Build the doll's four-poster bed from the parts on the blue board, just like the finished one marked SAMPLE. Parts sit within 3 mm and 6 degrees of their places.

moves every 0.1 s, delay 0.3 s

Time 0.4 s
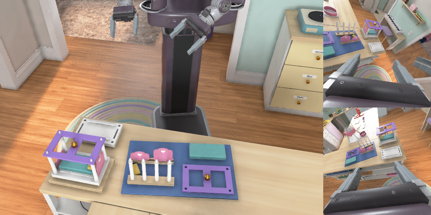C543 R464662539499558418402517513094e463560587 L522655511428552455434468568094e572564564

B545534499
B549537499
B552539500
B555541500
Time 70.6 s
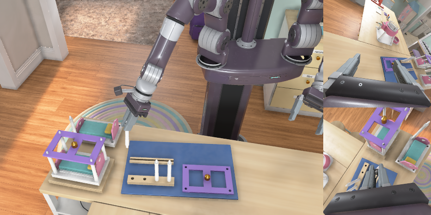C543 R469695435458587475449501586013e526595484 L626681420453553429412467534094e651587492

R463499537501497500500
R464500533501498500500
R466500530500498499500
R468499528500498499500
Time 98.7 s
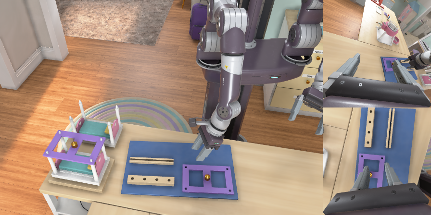C543 R538719419463593494478498598044e557606461 L626681420454553429412468534094e650587492

R502515498
R499509500
R499504501
R499502501
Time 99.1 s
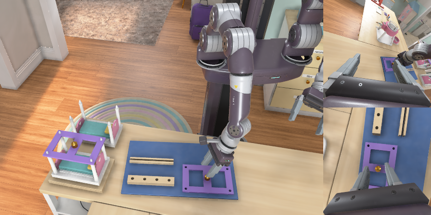C543 R546731411463593493476498597044e562618453 L626681420454553429412468534094e650587492

hold
hold
hold
R499509501499500500500
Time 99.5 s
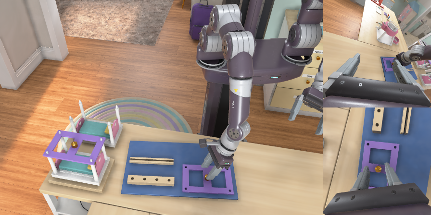C543 R546733411464593492476499597044e562620452 L626681420454553429412468534094e650587492

R500518502498499500500
R500521502498499500500
R499518501
R499511501
R499505501
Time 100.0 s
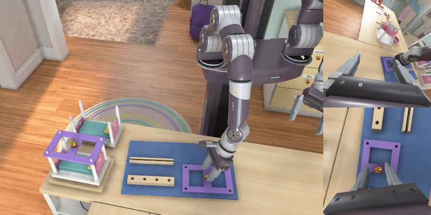C543 R546737411464593491475500597044e562623452 L626681420454553429412468534094e650587492

hold
hold
hold
R499500501500500500460
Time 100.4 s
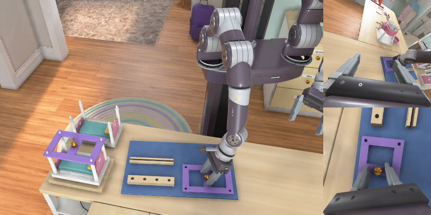C543 R546742411464593490475501597044e562627451 L626681420454553429412468534094e650587492

R499500501500500500460
R499500502500500500470
hold
hold
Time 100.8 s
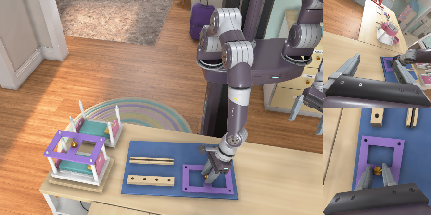C543 R546742411464593490475500597021e562627451 L626681420453553429412468534094e650587492

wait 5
R498490502
R495478504
R487468508
R478462513500501500500
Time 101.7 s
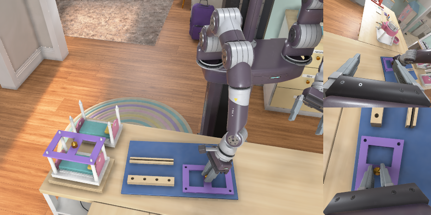C543 R546742411464593490475500597021e562627451 L626681420454553429412468534094e650587492

R469462518500502500500
R462466522e481472520
R458472524501502501500e480478520
R455475525500502501500
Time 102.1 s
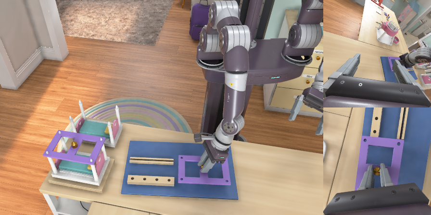C543 R540728414464593490475501597021e559616455 L626681420453553429412467534094e650587492

R454479525500502500500
R453481526501502500500
R452482526501502501500
R452483526500502501500
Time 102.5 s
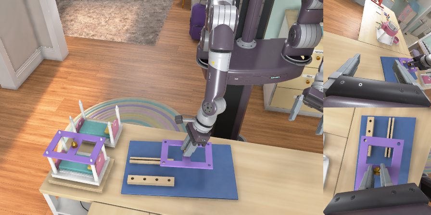C543 R523716424464593490478502597021e549604466 L626681420453553429412467534094e651587492

R452485526500502501500
R451486526500503501500
R450487526
R450489526501502500500
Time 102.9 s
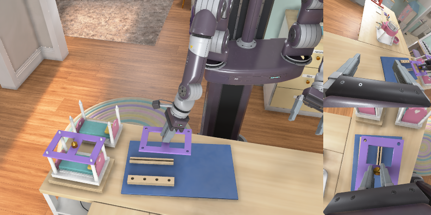C543 R504709434464593491480502598021e539597474 L626681420453553429412467534094e651587492

R450490527501502500500
R450490526500502501500
R450491526500502501500
R449491526501502501500
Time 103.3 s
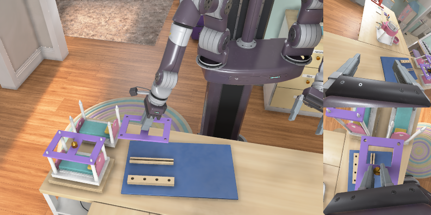C543 R484704445465593493483501598021e529593480 L626681420453553429412467534094e651587492

R449493526501502501500
R448494526500502501500
R448495525500502500500
R448497525500502500500
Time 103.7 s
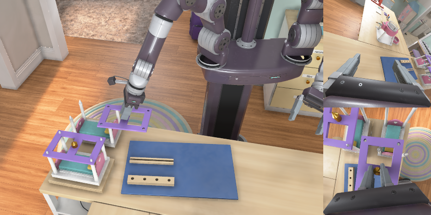C543 R464700455464593494485501599021e518591485 L626681420453553429412467534094e651587492

R451500525501502501500
R455504523500502501500
R466508517
R479511511500501500500
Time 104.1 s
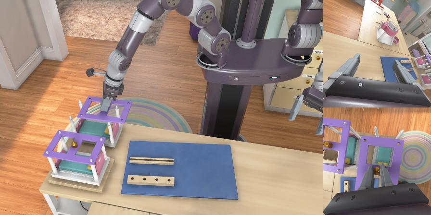C543 R444699465465593494488501599021e506593490 L626681420453553429412467534094e651587492

R489509506
R495506503
R498504501
hold
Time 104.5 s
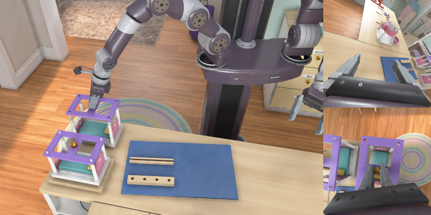C543 R433703471464593495489501599021e498599493 L626681420453553429412468534094e651587492

hold
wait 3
R498501501
hold
hold
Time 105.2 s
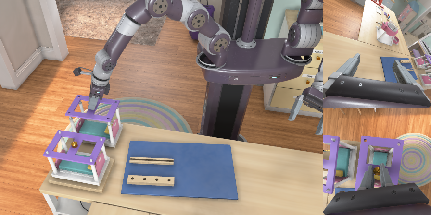C543 R432704471464593495490501599021e497601493 L626681420454553429412468534094e651587492

hold
R498502501
R499504502
R499505502500500501500
R499506501
R499505501
R498504501
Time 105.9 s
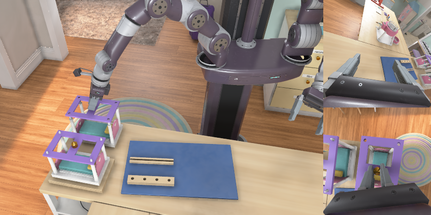C543 R432705471464593495490501599021e497601493 L626681420454553429412468534094e651587492

R498504502
R498503501
R498503501
R498503501
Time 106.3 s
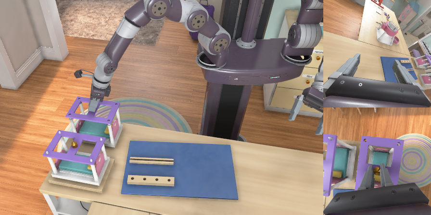C543 R432707471463593495490501599021e496602492 L626681420454553429412468534094e651587492

R498503501
R498503501
R498504501
R498504501
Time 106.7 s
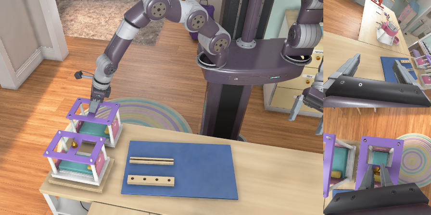C543 R432708471463593496490501599021e496603492 L626681420454553429412468534094e651587492

R499504501
R499504501
R498504502
R498503502
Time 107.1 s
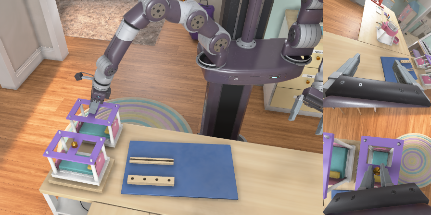C543 R432709471463593495490501599021e495604492 L626681420454553429412468534094e651587492

R498502502500500500525
hold
hold
R498502501
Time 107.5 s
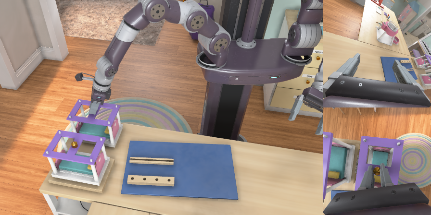C543 R432710471463593495490501599021e495605492 L626681420453553429412468534094e651587492

hold
hold
R499492502500500499505
R502481503500500499517
R509469505
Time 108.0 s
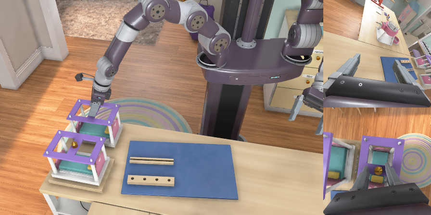C543 R432710471463593496490501599046e495605492 L626681420453553429412468534094e651587492

R519463509499500500510
R530465513
R537473515500500499506
R538483515
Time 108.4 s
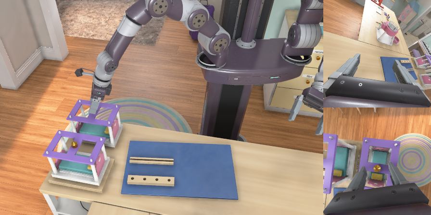C543 R434703472463593496489501599063e499599493 L626681420454553429412468534094e651587492

R533491513
R522497510
R511499506
R504501503
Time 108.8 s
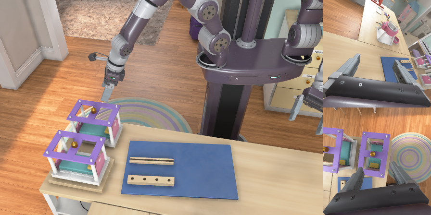C543 R449691477463593495490501599079e512586498 L626681420454553429412468534094e651587492

hold
hold
hold
hold
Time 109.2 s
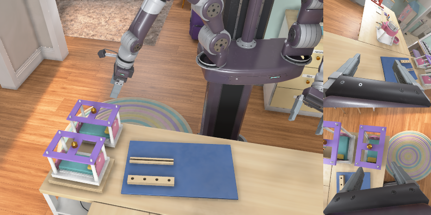C543 R456690479463593495490501599079e517583500 L626681420454553429412468534094e651587492

hold
hold
hold
hold
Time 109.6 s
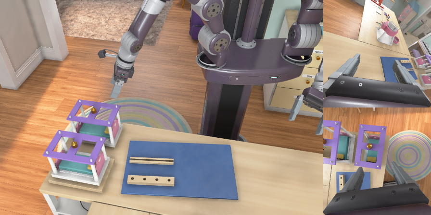C543 R456690479463593495490501599079e517583500 L626681420453553429412468534094e651587492

hold
hold
hold
hold
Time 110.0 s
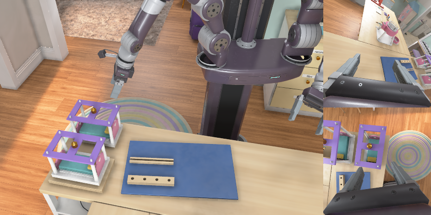C543 R456690479463593495490501599079e517583500 L626681420454553429412468534094e651587492

done
